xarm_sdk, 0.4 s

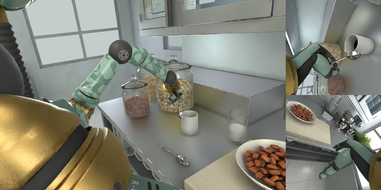R 345 -256 313, 0 0 -100, 100 0 0, 81, tips 13 -10 103, 18 89 104, 3 90 105. L 392 449 168, -31 37 -88, -65 -75 -8, 0, tips 14 -28 90, 16 -44 92, 5 -36 60. Camera 341 -340 504, -10 93 -34, 99 7 -11
right.set_servo_cartesian([344.8, -255.8, 312.7, -180.0, -0.1, 90.0])
right.set_gripper_position(850)
right.move_thumb(12.6, -10.3, 103.3)
right.move_index(17.8, 89.0, 104.3)
right.move_middle(3.4, 89.6, 105.3)
left.set_servo_cartesian([391.5, 448.5, 167.7, -174.5, 28.0, -38.5])
left.set_gripper_position(0)
left.move_thumb(14.5, -27.9, 90.3)
left.move_index(15.8, -44.4, 91.6)
left.move_middle(5.3, -36.5, 59.7)

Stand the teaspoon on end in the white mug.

right.set_servo_cartesian([347.3, -256.6, 311.7, -179.9, -0.1, 89.9])
left.set_servo_cartesian([437.4, 477.1, 189.5, -172.2, 38.6, -36.2])
left.set_gripper_position(4)
left.move_thumb(14.7, -29.3, 90.0)
left.move_index(15.7, -42.7, 90.6)
left.move_middle(5.2, -36.4, 60.5)
